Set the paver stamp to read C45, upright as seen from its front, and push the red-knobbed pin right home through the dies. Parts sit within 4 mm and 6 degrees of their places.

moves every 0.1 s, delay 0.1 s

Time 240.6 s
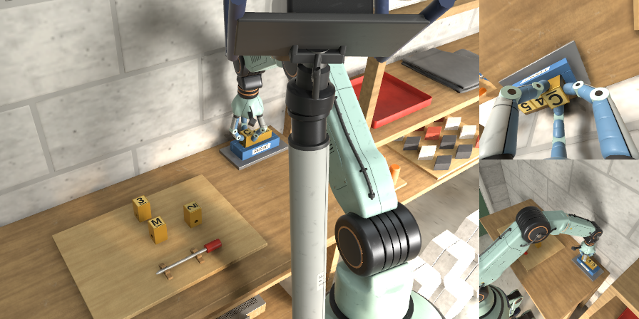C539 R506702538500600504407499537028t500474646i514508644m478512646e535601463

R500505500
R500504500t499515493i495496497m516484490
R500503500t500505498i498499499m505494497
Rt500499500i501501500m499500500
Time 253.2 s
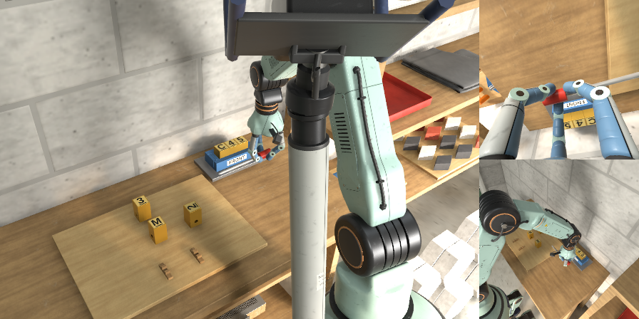C539 R520694507501600500403501523021t500485646i516507644m480510646e544579440

R526501549501501499500
R526500548501502499500
R527500548
R527500549501501500500
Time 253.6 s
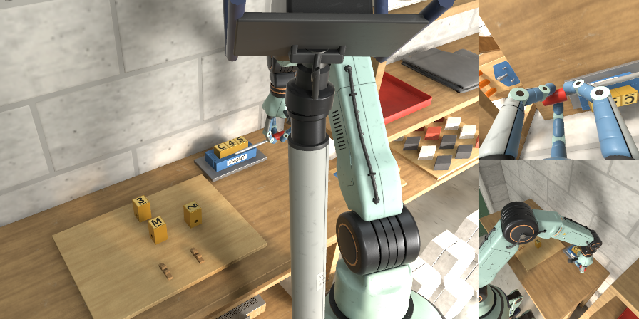C539 R531694529501600500403501525021t500485646i516507644m480510646e546587453

R526500548501501500500
R525502547501502499500
R522510543
R517519536501501500500
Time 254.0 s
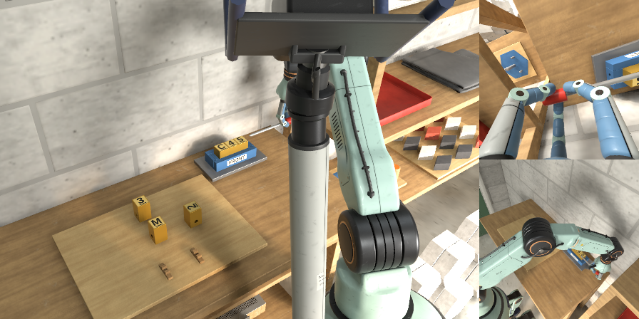C539 R541695550502600501404502527021t500485646i516507644m480510646e550600467

R509527524
R502532513
R498527505
R497517500
